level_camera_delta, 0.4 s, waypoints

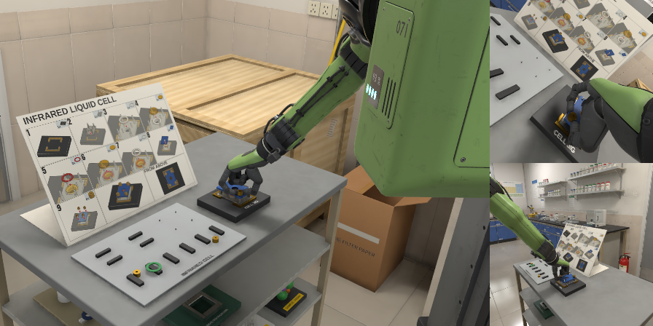R 30 612 1112, 0 100 0, -91 0 41, 5, tips 9 33 106, 28 61 108, 7 44 67, -10 42 60. Base. Camera 658, 3 42 91, 100 -7 0

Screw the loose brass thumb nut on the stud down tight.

R500500500500500500495t505508499i497491498m500500501r500500502 B500500500
